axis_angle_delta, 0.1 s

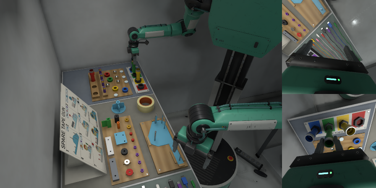R 79 -641 130, 0 0 -100, 64 76 0, 34. L 651 32 254, 0 0 -100, 0 100 0, 110. Base. Camera 1105 118 929, -62 -42 -66, -57 82 1

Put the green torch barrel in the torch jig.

right position: -0.6 0.8 -0.6; rotation: 0.93 -0.38 -0.04 0.6; gripper: 2.8
left position: 0.0 0.0 0.0; rotation: 0.97 -0.24 -0.03 0.1
base: 0.0 0.0 0.0
